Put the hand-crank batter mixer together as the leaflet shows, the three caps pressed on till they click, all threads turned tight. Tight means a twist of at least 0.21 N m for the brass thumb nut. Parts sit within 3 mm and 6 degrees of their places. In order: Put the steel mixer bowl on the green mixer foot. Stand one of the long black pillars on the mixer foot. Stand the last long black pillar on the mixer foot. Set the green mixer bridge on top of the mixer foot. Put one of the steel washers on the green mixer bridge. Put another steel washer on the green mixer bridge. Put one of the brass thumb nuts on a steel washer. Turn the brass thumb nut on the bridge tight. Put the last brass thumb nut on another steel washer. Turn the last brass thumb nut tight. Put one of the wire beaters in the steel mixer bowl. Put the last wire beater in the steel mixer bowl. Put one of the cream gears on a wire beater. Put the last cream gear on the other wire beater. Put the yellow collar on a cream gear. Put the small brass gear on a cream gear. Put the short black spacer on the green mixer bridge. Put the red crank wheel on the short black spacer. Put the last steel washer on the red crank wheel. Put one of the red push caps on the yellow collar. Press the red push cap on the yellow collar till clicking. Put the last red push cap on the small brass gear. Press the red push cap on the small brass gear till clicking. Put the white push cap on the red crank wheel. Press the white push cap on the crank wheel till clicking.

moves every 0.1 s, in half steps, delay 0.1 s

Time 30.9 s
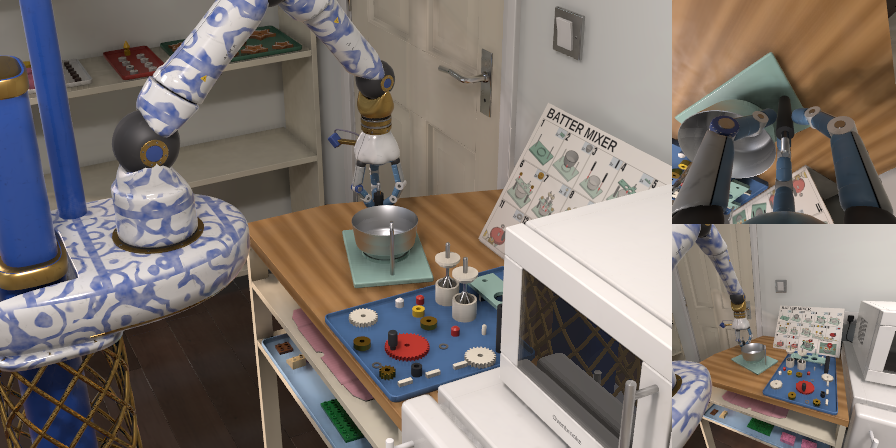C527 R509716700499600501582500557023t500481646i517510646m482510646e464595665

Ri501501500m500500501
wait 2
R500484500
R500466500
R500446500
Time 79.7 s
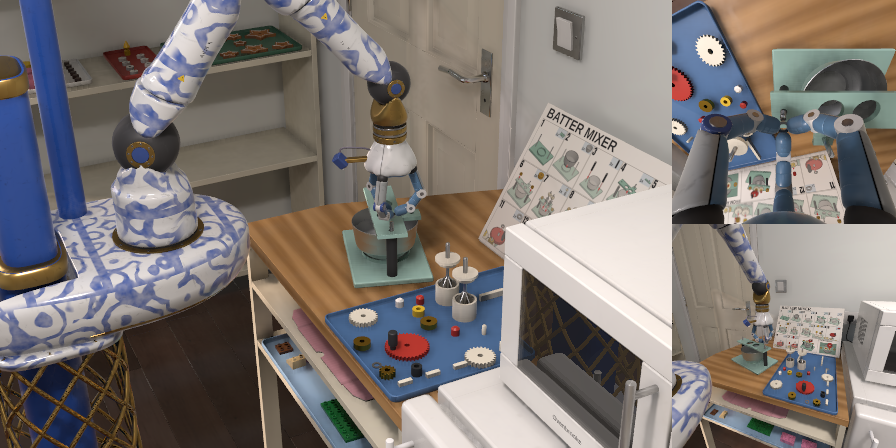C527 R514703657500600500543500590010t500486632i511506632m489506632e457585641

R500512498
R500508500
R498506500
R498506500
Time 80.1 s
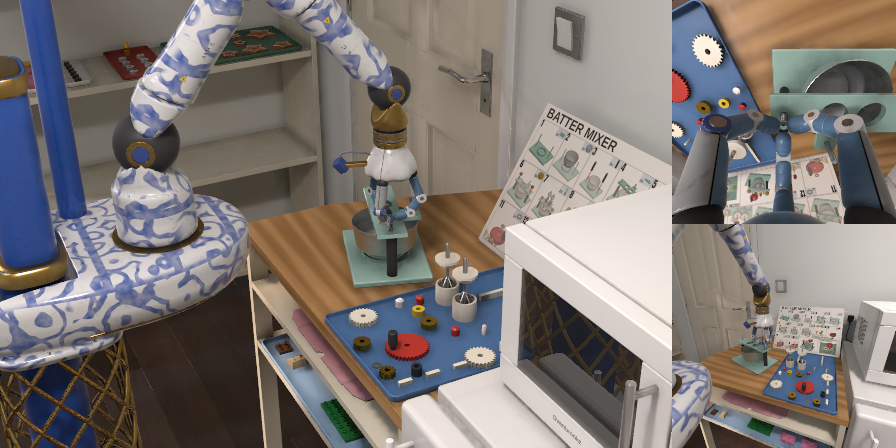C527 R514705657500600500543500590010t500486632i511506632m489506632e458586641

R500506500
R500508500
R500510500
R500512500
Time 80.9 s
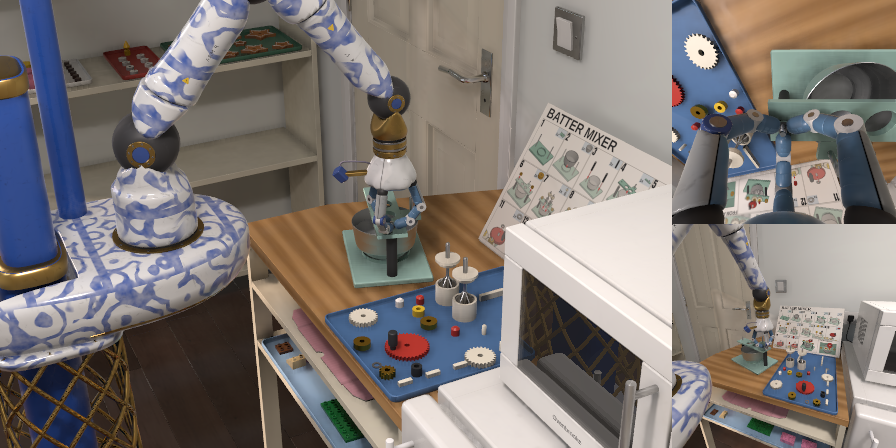C527 R514710657500600500543500590010t500486632i511506632m489506632e461588641

hold
hold
hold
Ri496498498m503498499
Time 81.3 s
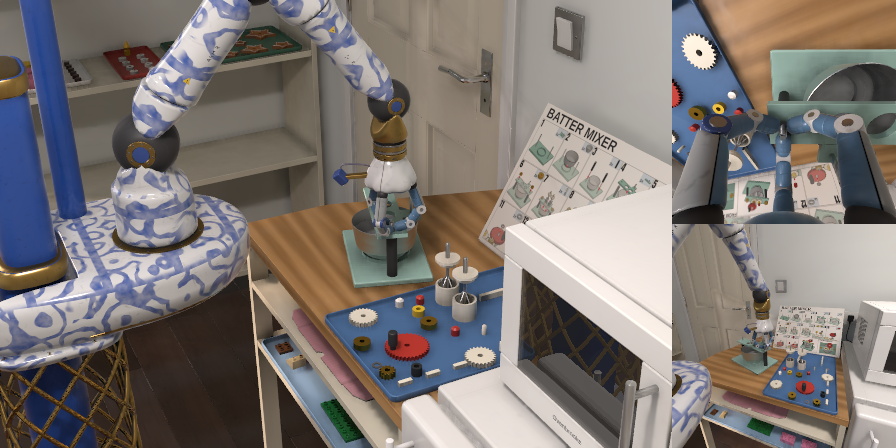C527 R514711657500600500543500590010t500486632i511506632m489506632e462588641

Rt500501499i499499499m501499499
Rt500499500i501500500m499500500
Rt500498500i501501500m499501500
Rt500497500i502501500m498502500
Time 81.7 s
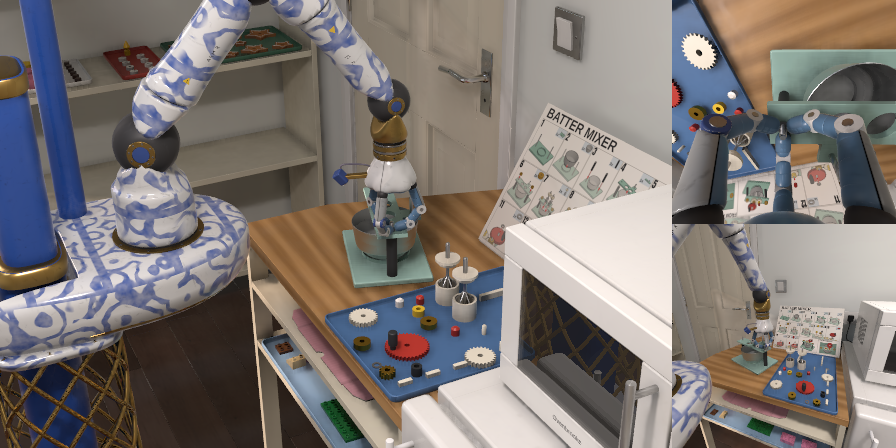C527 R514711657500600500543500590010t500486632i511506632m488506632e461588641

Rt500497500i503502500m497502500
Ri503502500m497502500
hold
hold
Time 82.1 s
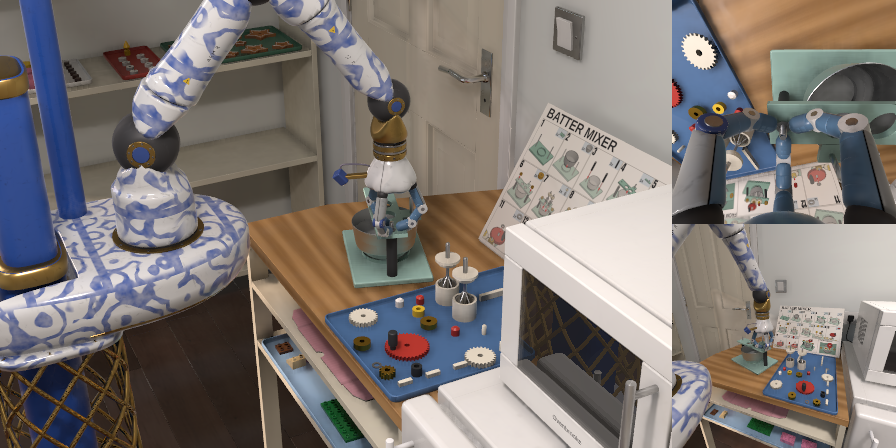C527 R514711657500600500543500590017t500483632i514508632m485508632e462588641

hold
R500484500
R502468496t500498500i503502500m497501500
R514456483t500496500i504502500m496502500
R528456464500502500500m497502500
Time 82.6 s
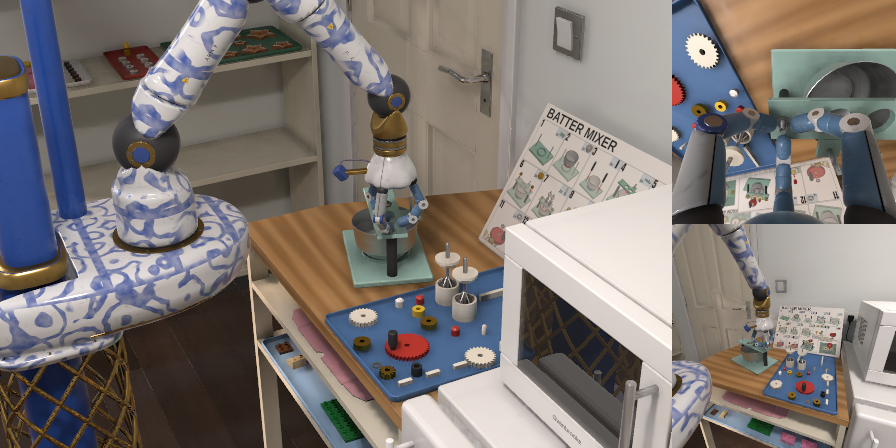C527 R514708657500600500543500590019t500482632i515509632m485508632e460587641

R548470440500504500500
R564486422500506500500
R571498410500506502500
R573502409500506500500
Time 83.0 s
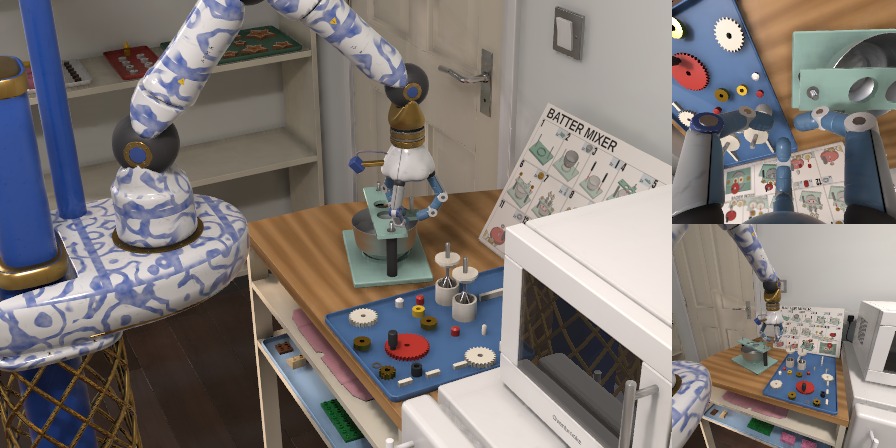C527 R524701646500600500545500589026t500479632i518510632m482510632e461588636

R573504411500506500500
R573506411498506498500
R573508409498506498500
R573510409498506498500
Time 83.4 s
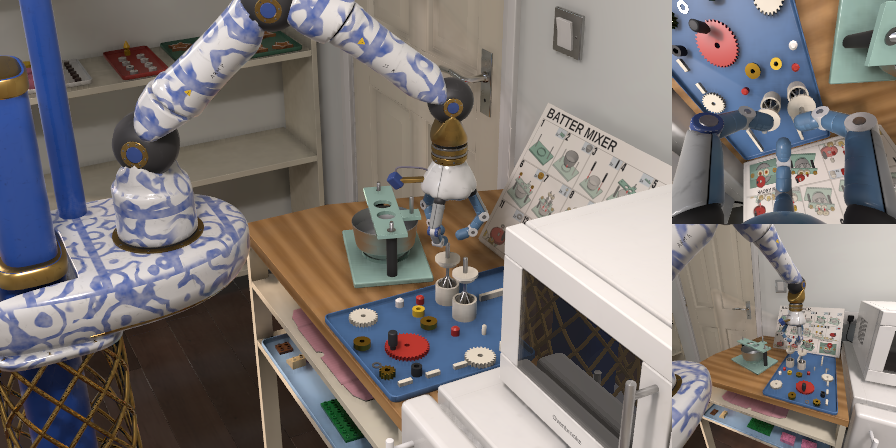C527 R539702627499600500549500587026t500479632i518510632m482510632e470597628

R573516411498508498500
R571526412498508498500
R566542420
R559560429500504498500
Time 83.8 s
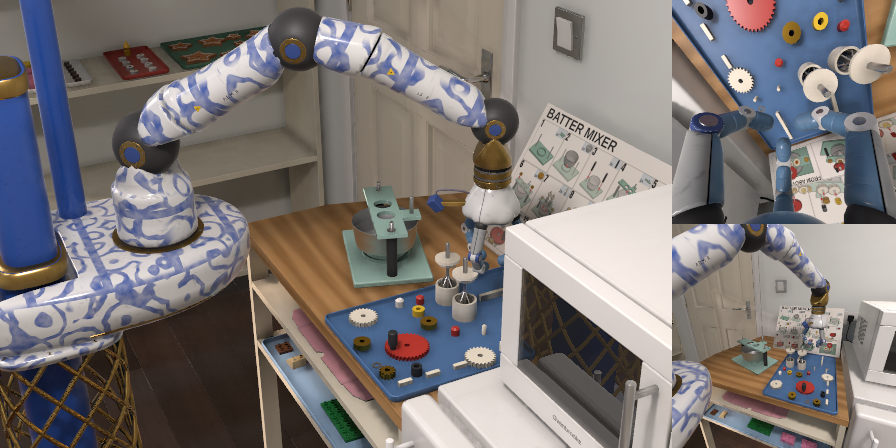C527 R554705609499600500553500585026t500479632i518510632m482510632e480612620

R541578454498504498500
R520588476
R507578493
R504562500
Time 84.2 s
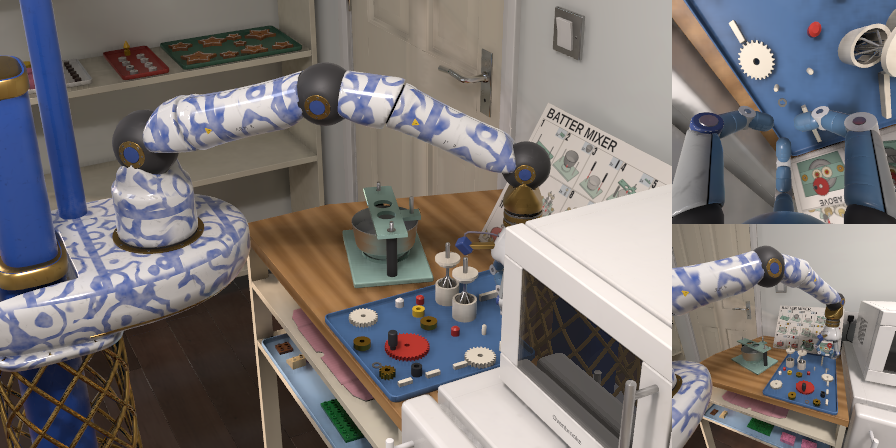C527 R563720598499600500555500583026t500479632i518510632m482510632e488631615

R502544502
R500526502
R500512500
hold
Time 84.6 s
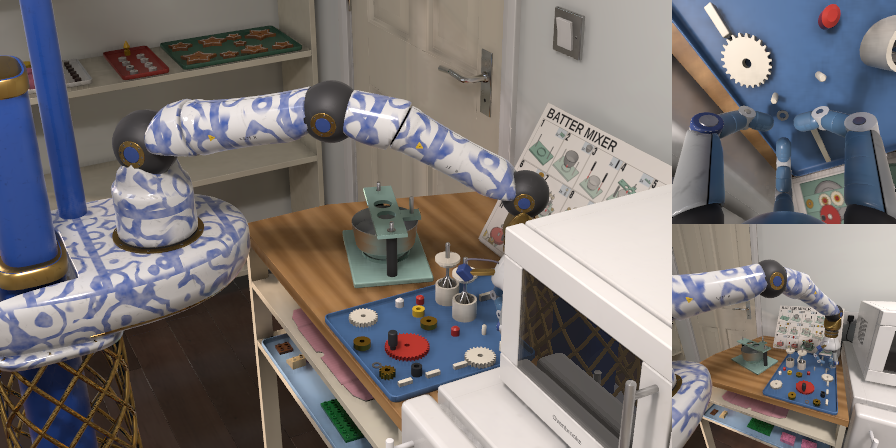C527 R563730598500600500555500583026t500479632i518510632m482510632e490637615

hold
hold
hold
R500510502
R498520502
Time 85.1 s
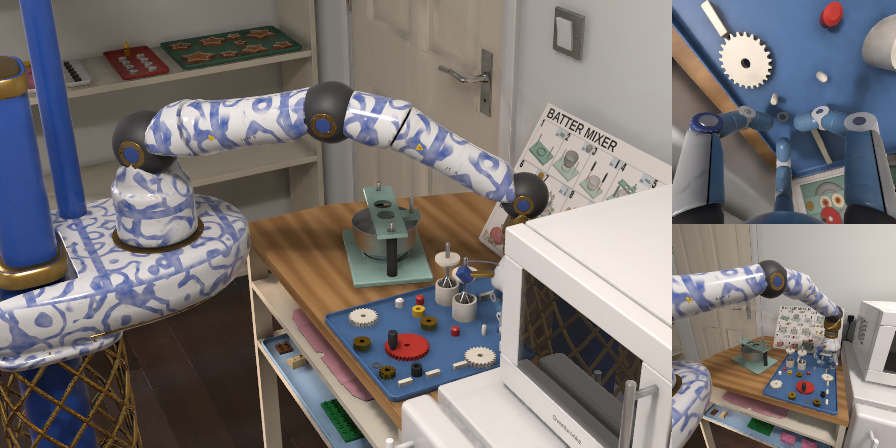C527 R563730598500600500555500583026t500479632i518510632m482510632e490637615

R498526502
R500526500
R500520500
R500512500
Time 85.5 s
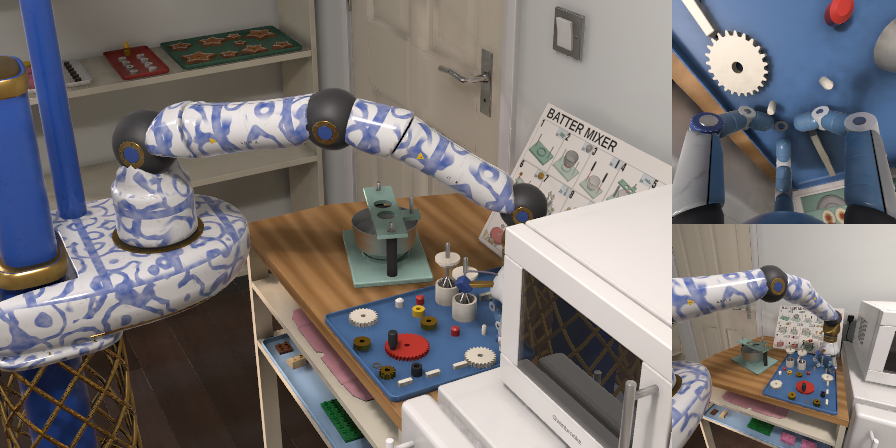C527 R563736598500600500555500583026t500479632i518510632m482510632e491640615

R500506500
Ri500501501
Rm500501501
Ri501501501
Rt500503501i498500501m502500501
Rt500505501i496498501m504498501
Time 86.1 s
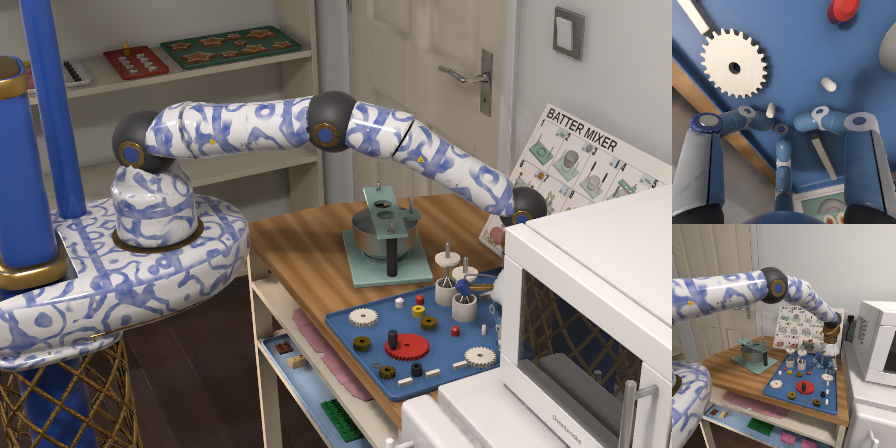C527 R563737598500600500555500583026t500479632i518510632m482510632e491641615

Rt500505500
Rt500504500i496498500m504497500
Rt500504500i496498500m504497500
Rt500504500i496498500m504498500
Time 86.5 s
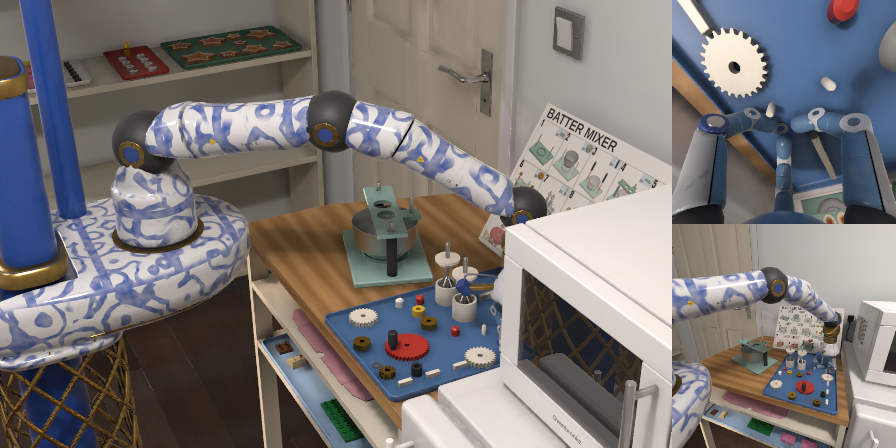C527 R563736598500600500555500583016t500484633i514508632m486508633e491641615

Rt500504500i496498500m504498500
Rt500504500i496498500m504498500
Rt500500499i499499499m502499499
Rt500502498i496497497m504498497
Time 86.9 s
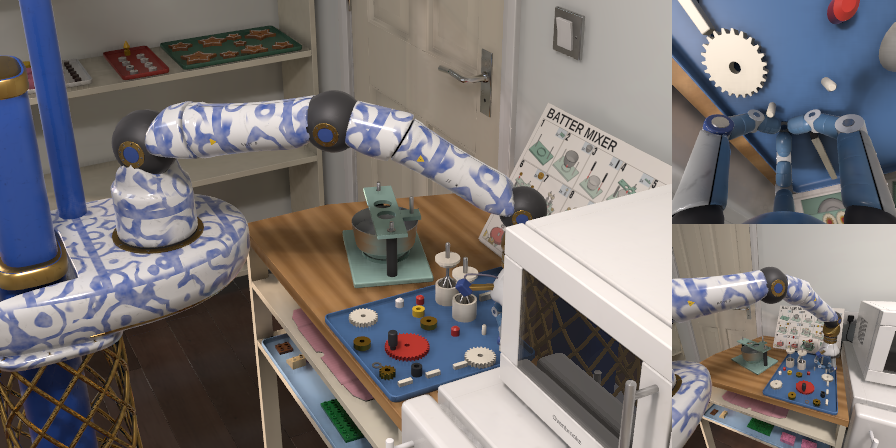C527 R563736598500600499555500583009t500488633i511507633m489506633e491641615

Rt500503497i496497496m505497496
Ri496498497
Rt500503498
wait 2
R498496500
R498486500
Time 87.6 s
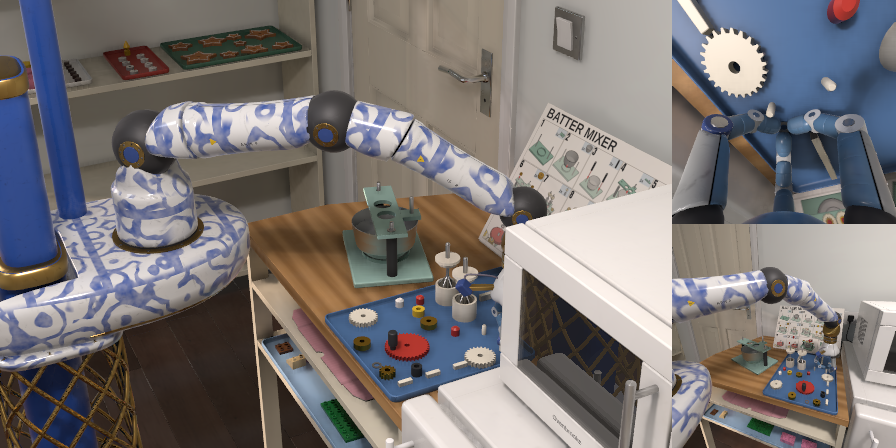C527 R563736598500600500555500583010t500487633i511507632m489506632e491641615

R500468500
R500450500
R500430500
R500416502
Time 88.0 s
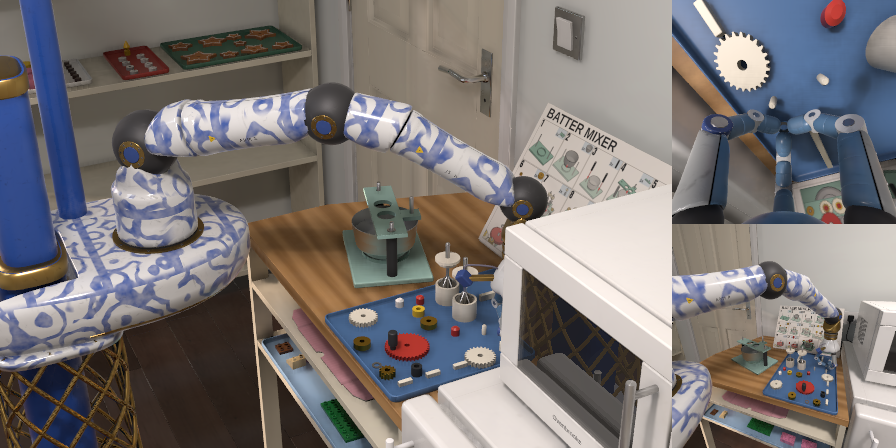C527 R563731598500600499555500583010t500487633i511507632m489506633e490637615

R495406512
R487404527
R475416552
R463436575502498502500
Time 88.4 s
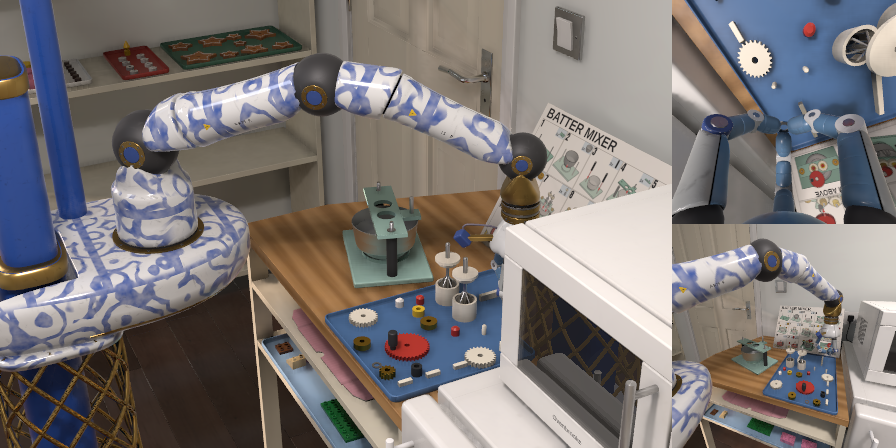C527 R562712600501600499555500583010t500487633i511507632m489506633e486624617

R457456588502496502500
R455468594
R452478598500498500500
R450484600500496502500
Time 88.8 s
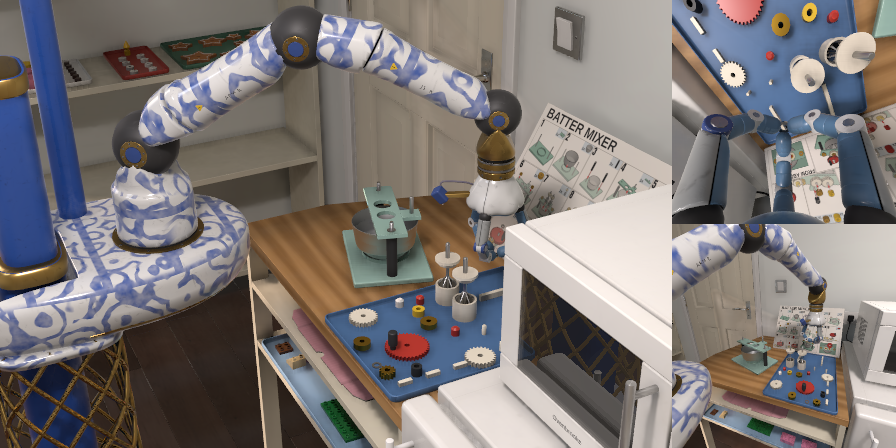C527 R554702617501600500554500584010t500487633i511507632m489506633e479608624

R450488598502496502500
R452490598502496502500
R452490598
R452490600500496500500
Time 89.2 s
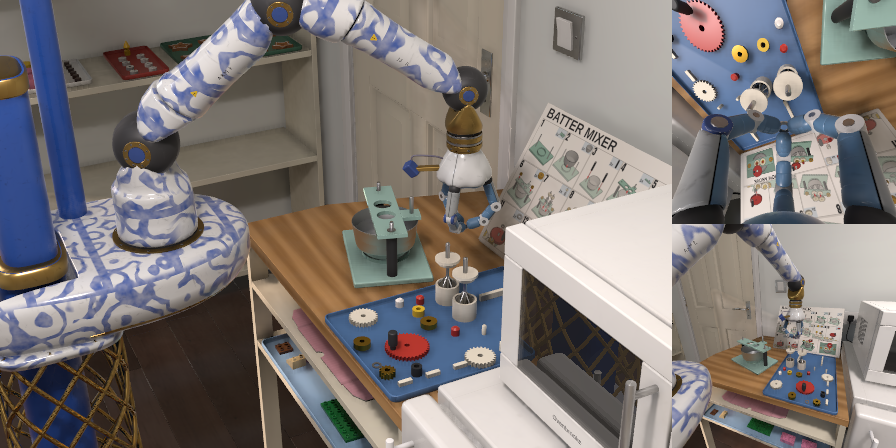C527 R543699638500600500552500586010t500487633i511507632m489506633e472597634

R450490600
R450490600502496502500
R452490598502496502500e477482530
R452490598
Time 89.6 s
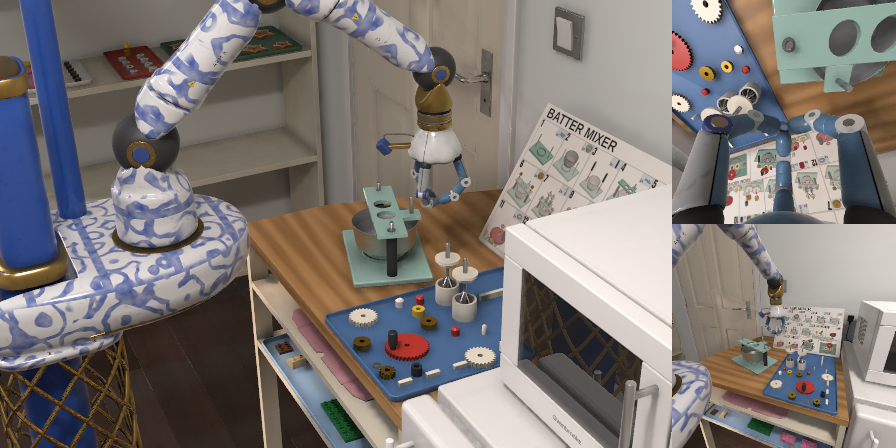C527 R533697658501600500550500587010t500487633i511507632m489506633e465591642

R452488598500498500500
R452490600500496500500
R452490598
R453492596502498502500
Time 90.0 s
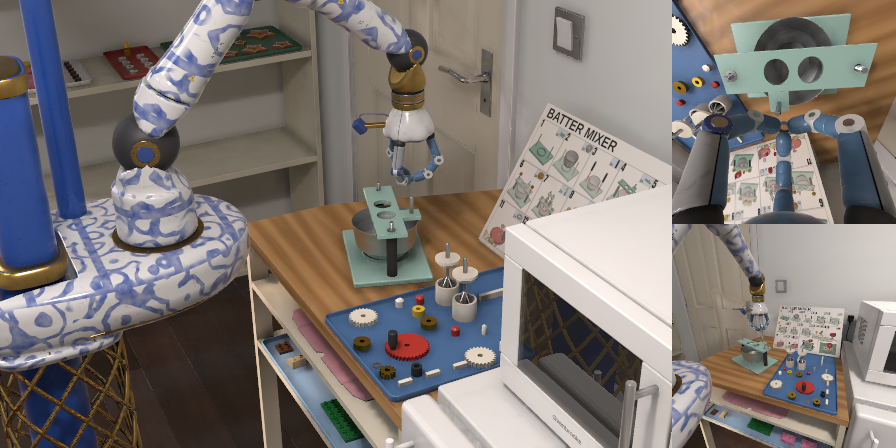C527 R523695679501600499548500588010t500487633i511507632m489506633e460588650

R455500590502498502500
R462512579
R475528554502498500500
R485538529
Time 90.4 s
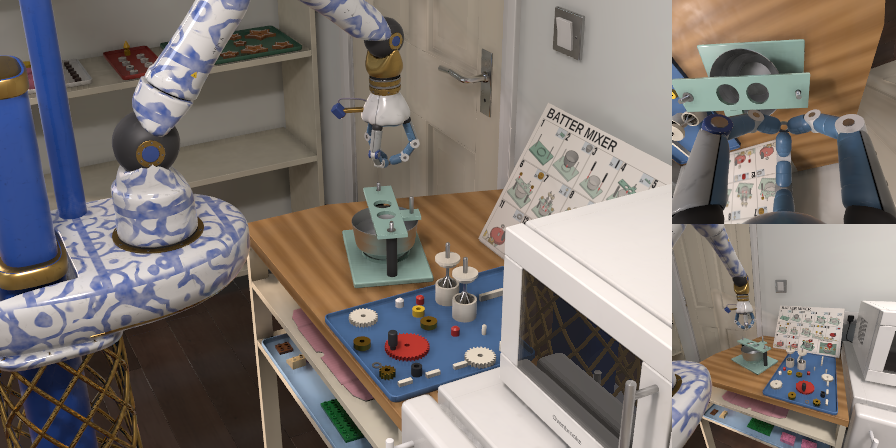C527 R513695697500600499547500588010t500487633i511507632m489506633e458588657

R493534511
R498524504500500500500
hold
hold
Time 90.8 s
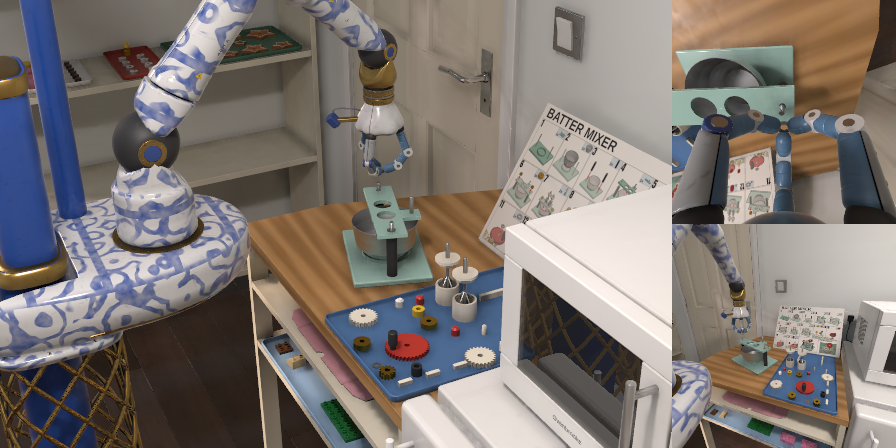C527 R511702701500600500546500589010t500487633i511507632m489506633e460591660

R500500498
hold
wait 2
R496504498
R492510497
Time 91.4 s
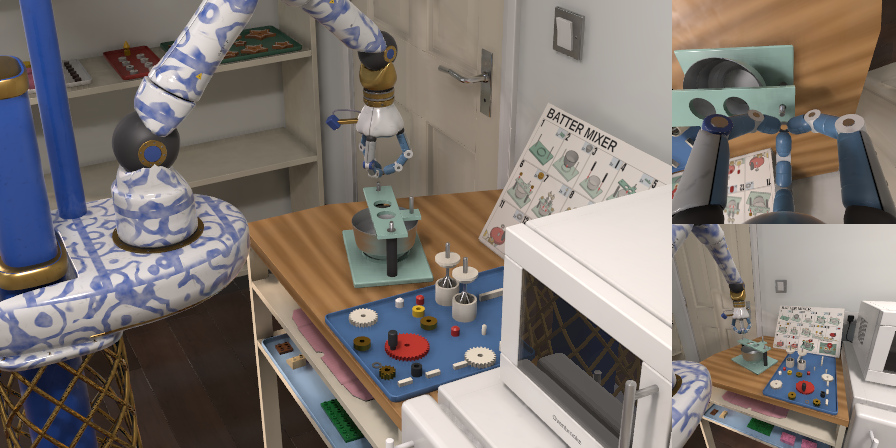C527 R511702701500600500546500589010t500487633i511507632m489506633e460591660

R492514495
R494512497
R496508498
R498506500
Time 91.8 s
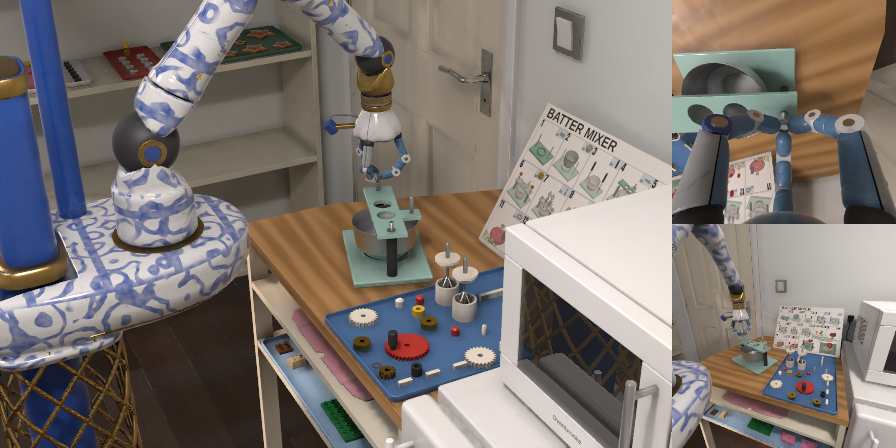C527 R510705701500600500546500589010t500487633i511507632m489506633e461591661

R500506500
R500506500
R500506500
R500508500
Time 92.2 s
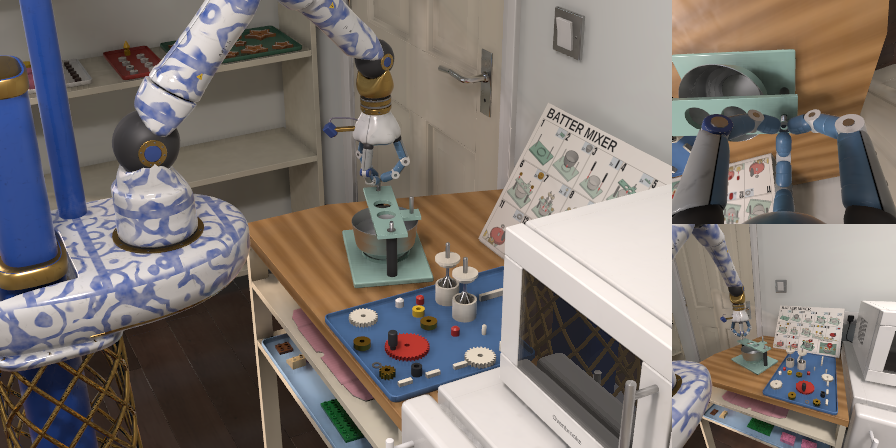C527 R510706701500600500546500589010t500487633i511507632m489506633e461591661

R500510500
R500514500
R500514500
R500514500
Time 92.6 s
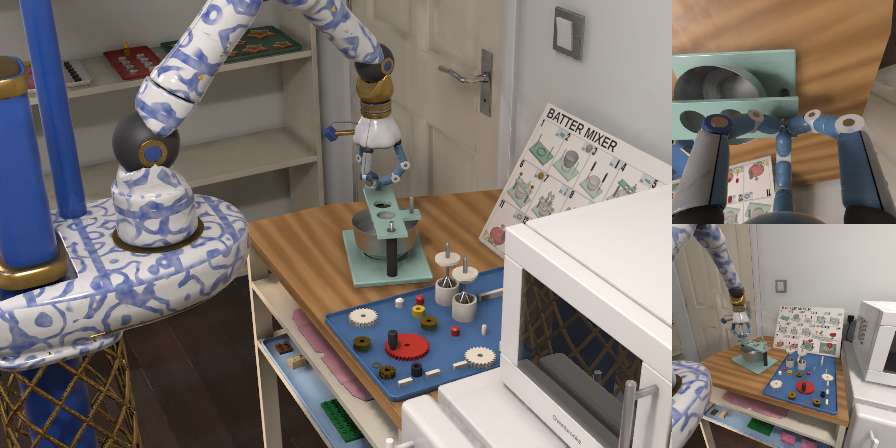C527 R510708701500600500546500589010t500487633i511507632m489506633e462592662

R500512500
R500508500
R500504500
hold
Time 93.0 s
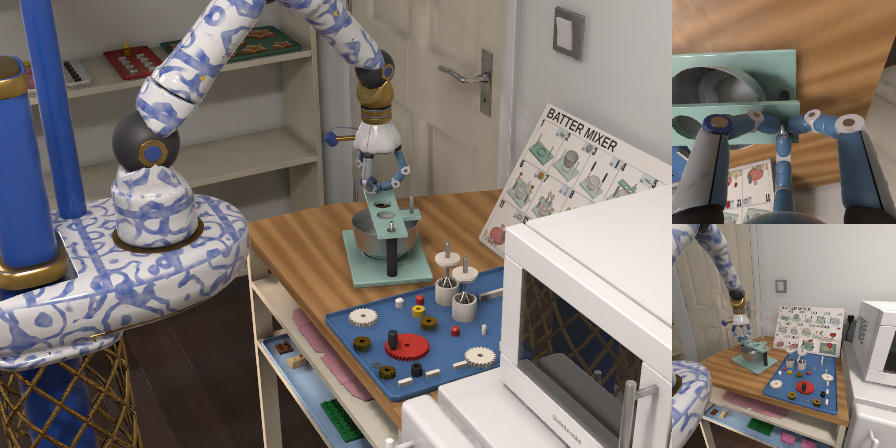C527 R510711701500600500546500589010t500487633i511507632m489506633e463594662

hold
Rt500501499i498499499m503499498
Rt500500499i499500500m501500500
Rt500499500i501501500m499501500
Rt500498500i502501500m498501500
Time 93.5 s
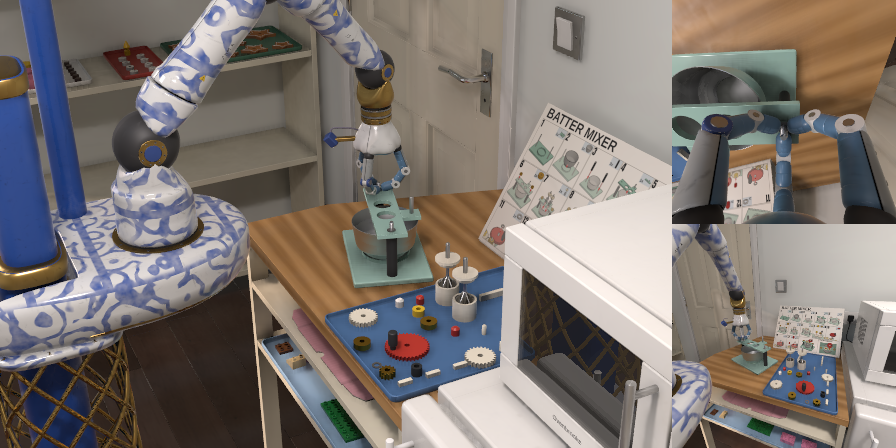C527 R510711701500600500546500589010t500487632i511507632m489506633e463594662

Rt500497500i503502500m497502500
Rt500496500i503502500m497502500
Rm497502500
Ri502501500m498501500
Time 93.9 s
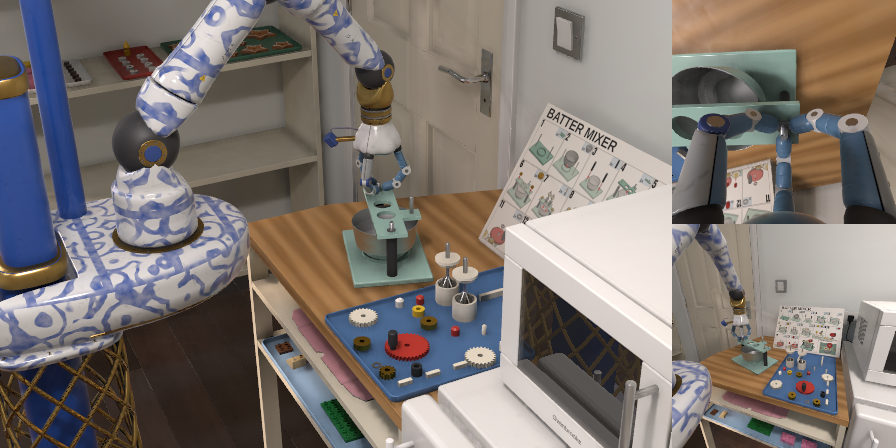C527 R510711701500600500546500589015t500484632i514508632m487507632e463594662

hold
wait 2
R498492500
R498482500
R500470498
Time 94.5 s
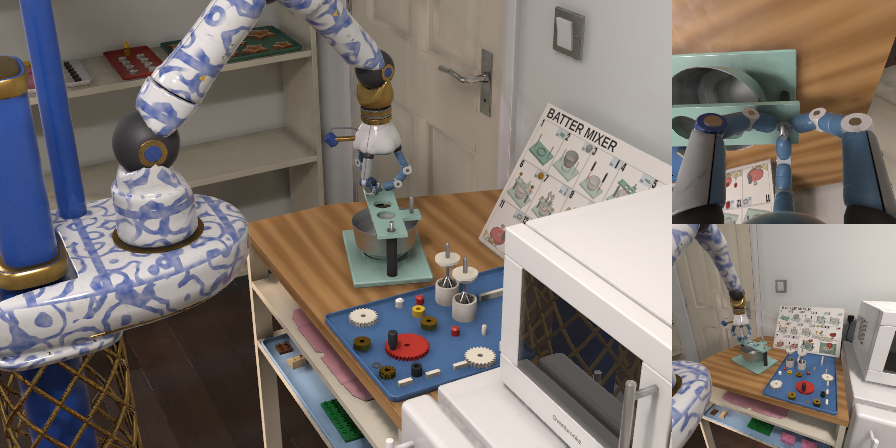C527 R510710701500600500546500589019t500482632i515509632m485508632e463593662

R502464498
R500466500
R500476500
R500486500
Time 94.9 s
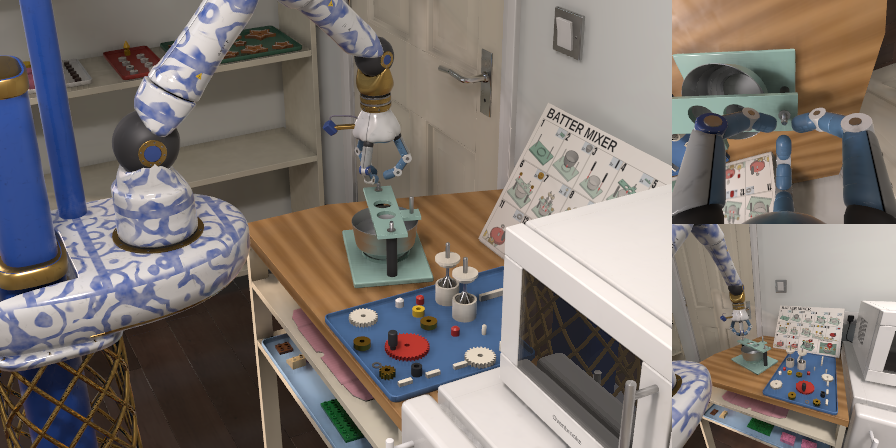C527 R510704700500600500546500589019t500482632i515509632m485508632e460591660

hold
hold
hold
Rt500497503i502501503m497502503
Rt500484511i514508511m486509511
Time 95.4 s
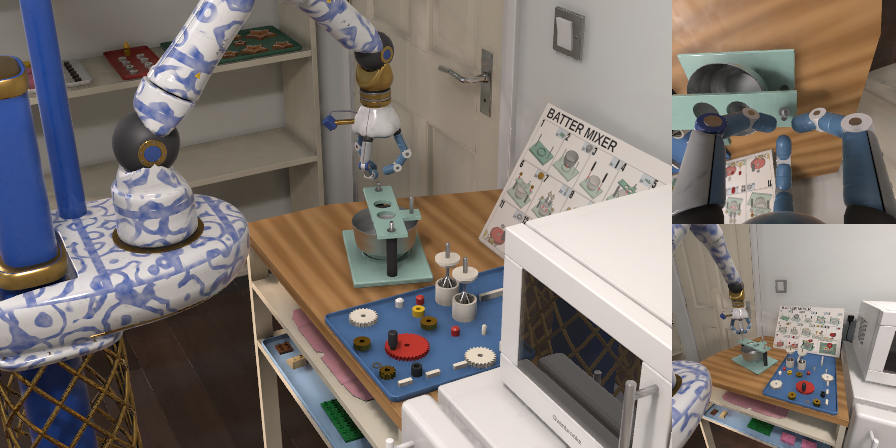C527 R510702700500600500546500589019t500482632i515509632m485508632e459590660

Rt500464516i534519517m466520517
Rt500446512i548527512m453527512
Rt500454504i542524503m458524503
Rt500471497
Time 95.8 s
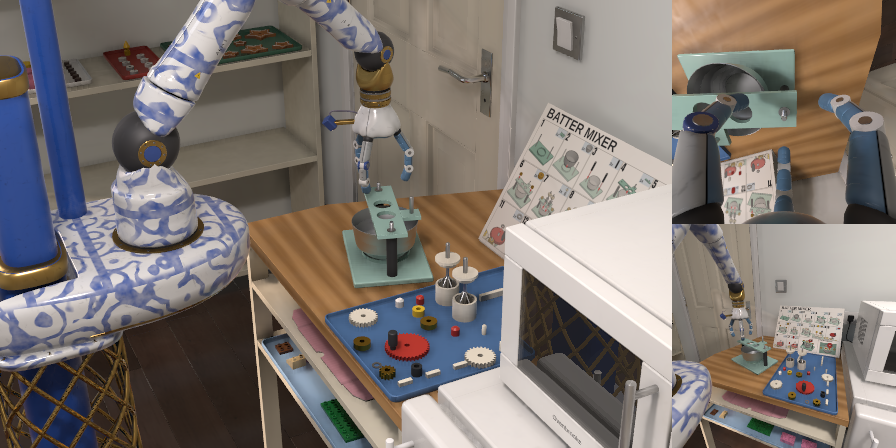C527 R510702700500600500546500589109t500437650i554531650m446531650e459590660

hold
hold
hold
hold
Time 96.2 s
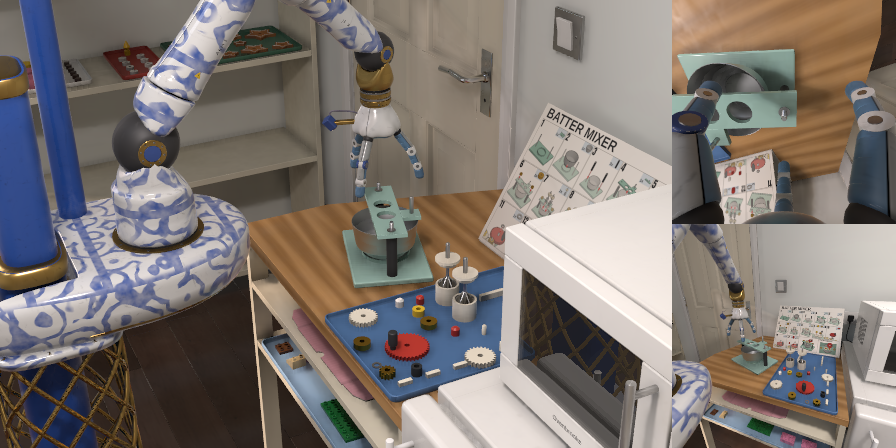C527 R510702700500600500546500589142t500418646i570540647m430541647e459590660

R500486498500498500500
R503472494t500505501i498499500m502499500
R505466472500492500500t500510501i493496500m507496500
R509470449500486500500t500513500i490494500m510494500
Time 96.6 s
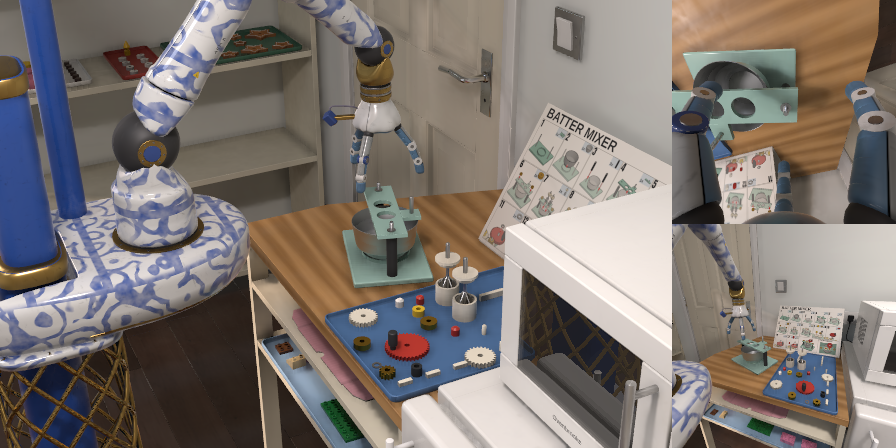C527 R510698699500600500545500589142t500421647i569540647m431540647e458589659

R515478423500476500500t500510499i490495499m509495499
R519486407500470502500t500507499i491495499m509495499
R520492399498466502500t500505500i490494500m509495500
R519494401498464500500t500504500i489494500m510494500
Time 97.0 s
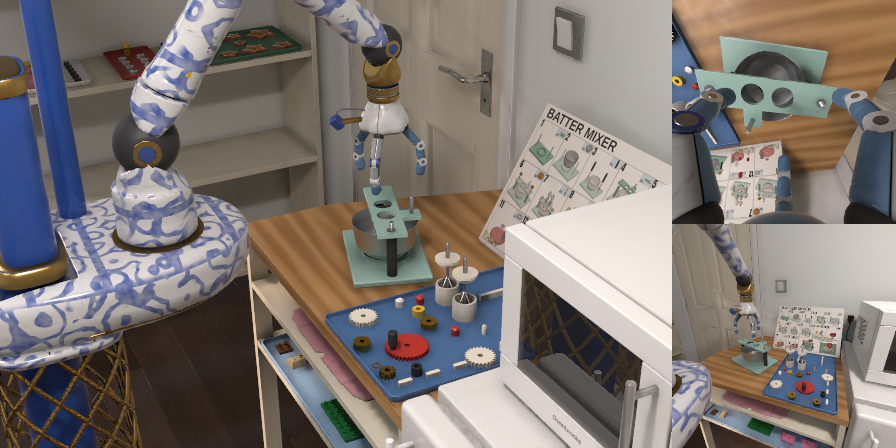C527 R513694683500600501528500596115t500434646i556533646m443533647e456585651

R517496407498464500500t500505500i489494500m510494500
R518496413500464502500t500507500i489494500m510494500
R518496417500464502500t500508500i489494500m510494500
R516496417498462500500t500509500i490494500m510494500
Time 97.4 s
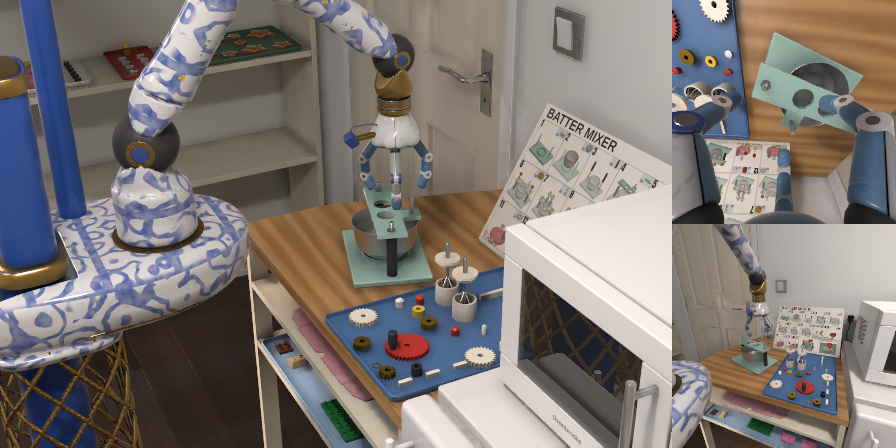C527 R517694664500600501502499600092t500441647i544525646m455526647e455584642

R514494417498462500500t500509500i490494500m510494500
R516494417498464500500t500509500i490494500m510494500
R518496417500464500500t500509500i490494500m511494500
R518498415500462500500t500512500i491495500m511494500
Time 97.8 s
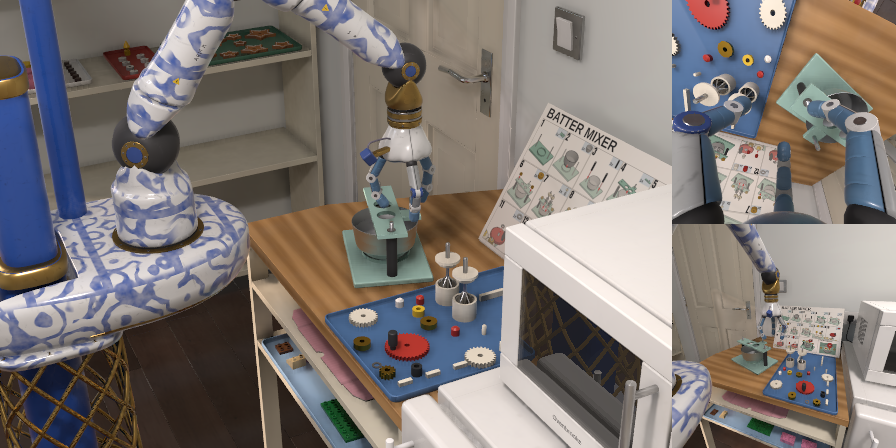C527 R521693647500600500475500597066t500452647i532519647m467519647e455584634

R516502413498462500500t500512500i496497500m505497500
R517508409498464500500t500512500i497498500m504498500
R519520405498464500500t500505500i499499500
R519536407500466500500t500502499i493496498m507496498
